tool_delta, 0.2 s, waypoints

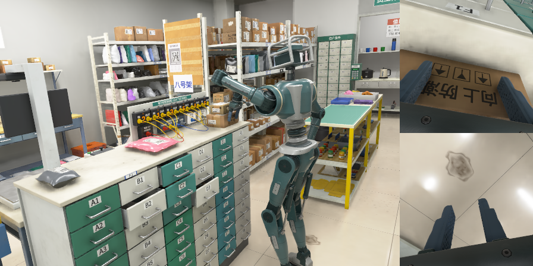R 771 931 2155, 1 100 0, -95 1 -32, 34. L 208 416 2058, -23 96 16, -58 -1 -81, 90. Base. Camera 1515, -1 24 97, 100 6 0

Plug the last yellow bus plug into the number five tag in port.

R500501500 L463499511501499500500 B500500500
